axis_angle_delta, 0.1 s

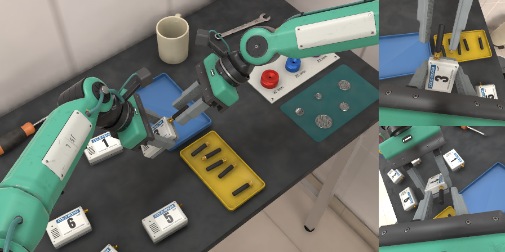R 622 -227 996, 32 69 -65, 81 -55 -19, 35. L 628 -182 960, -27 -58 -77, -91 42 0, 49. Camera 193 161 1788, 41 -39 -83, -69 -72 0

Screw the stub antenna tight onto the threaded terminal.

right position: -0.1 0.0 0.0; rotation: -0.31 -0.70 0.64 28.7
left position: 0.0 0.0 0.1; gripper: 3.6
